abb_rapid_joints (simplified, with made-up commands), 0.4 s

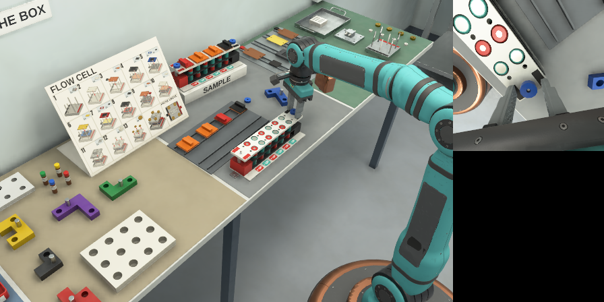R joints -1 0 105 0 75 97, 646 9 91, 0 0 -100, 99 -11 0, 40. Camera -273 859 1030, 62 -39 -68, -51 -86 3
MoveAbsJ [-0.8,-0.4,105.4,0.1,74.9,97.2], v10, fine, tool0;
g_MoveTo 40.1;

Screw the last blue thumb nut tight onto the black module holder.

MoveAbsJ [-1.5,3.3,97.0,0.1,79.6,96.4], v150, fine, tool0;
